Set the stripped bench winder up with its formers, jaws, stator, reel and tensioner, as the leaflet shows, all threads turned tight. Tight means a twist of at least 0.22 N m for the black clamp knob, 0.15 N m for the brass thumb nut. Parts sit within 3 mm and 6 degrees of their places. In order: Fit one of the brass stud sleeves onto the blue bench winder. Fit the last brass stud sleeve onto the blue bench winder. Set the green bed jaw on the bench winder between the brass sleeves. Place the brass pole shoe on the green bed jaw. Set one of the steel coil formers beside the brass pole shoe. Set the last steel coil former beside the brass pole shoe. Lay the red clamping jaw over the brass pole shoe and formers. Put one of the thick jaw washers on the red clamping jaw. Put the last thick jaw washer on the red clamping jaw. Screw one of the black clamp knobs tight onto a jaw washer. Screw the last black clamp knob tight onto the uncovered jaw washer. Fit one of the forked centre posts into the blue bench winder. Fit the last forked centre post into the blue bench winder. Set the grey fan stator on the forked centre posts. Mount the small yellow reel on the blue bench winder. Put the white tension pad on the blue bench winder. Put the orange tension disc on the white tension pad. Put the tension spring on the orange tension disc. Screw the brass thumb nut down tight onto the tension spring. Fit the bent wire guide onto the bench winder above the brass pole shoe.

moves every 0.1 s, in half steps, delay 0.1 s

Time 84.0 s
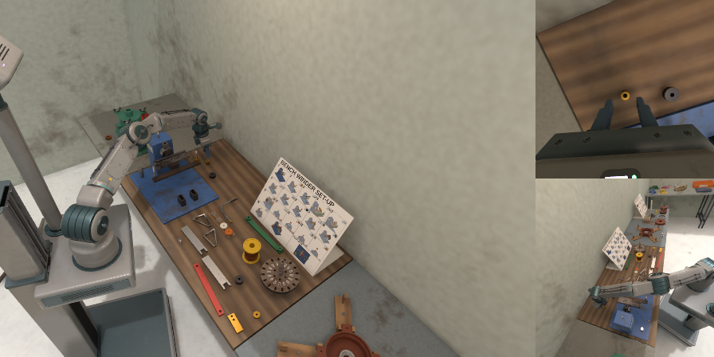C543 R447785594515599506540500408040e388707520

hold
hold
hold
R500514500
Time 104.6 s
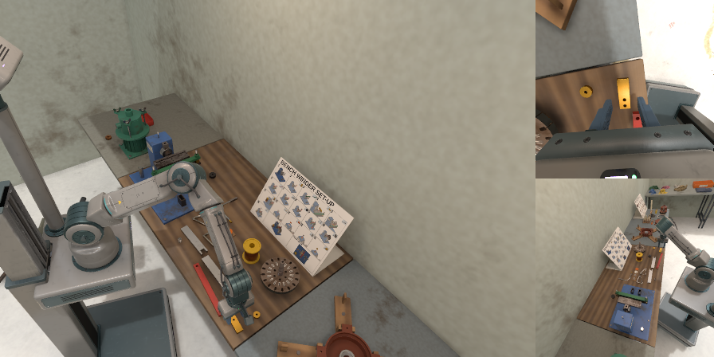C543 R497789382500600500416500446043e453685443

hold
hold
hold
R501514499
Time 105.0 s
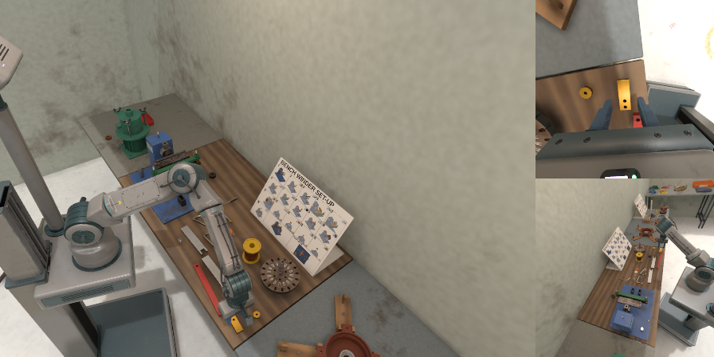C543 R497789382500600500416500445043e453685443

R503530500500502500500
R503538500
R500538500
R499534501
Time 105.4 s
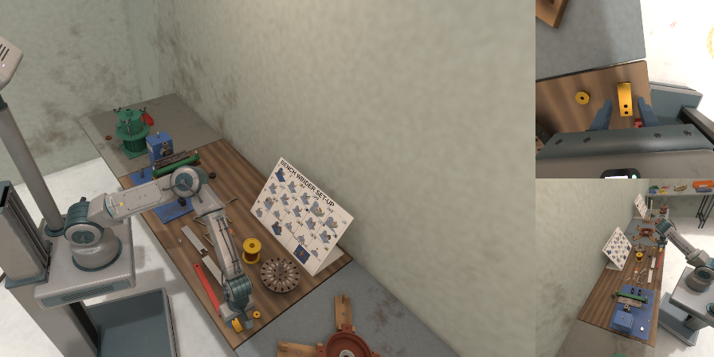C543 R498795382500600500416500446043e455688442

R500526500
R500516500
hold
hold
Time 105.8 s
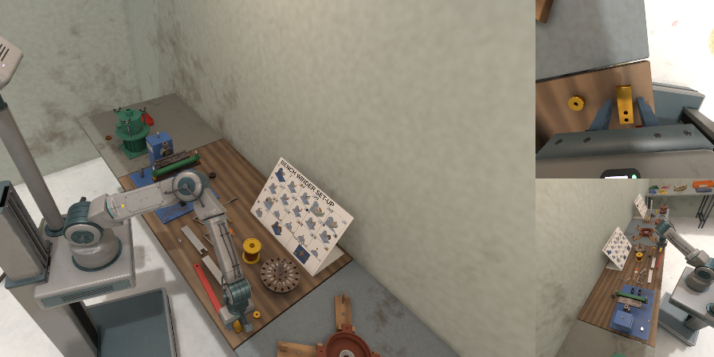C543 R498800382500600500416500446043e457691441

R500500500500502500460
R500500500500502500460
R500500500500500500468
hold
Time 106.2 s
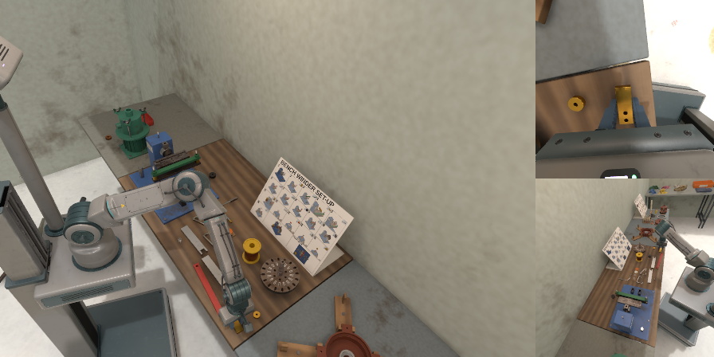C543 R498800382500600500416500446024e457691441

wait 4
R499478501
R496458507
R486454528e479466533
R474462555e471462550
